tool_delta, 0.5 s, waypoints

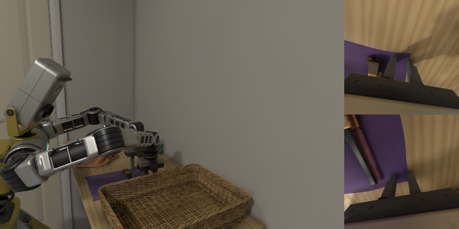R -78 519 949, 1 100 0, 88 -1 48, 27. L -165 519 1102, 0 100 0, 87 0 49, 27. Base. Camera 532, 1 21 98, 100 -4 0

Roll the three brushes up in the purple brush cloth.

R499497506501500500487 L499497504500500500488 B500500500
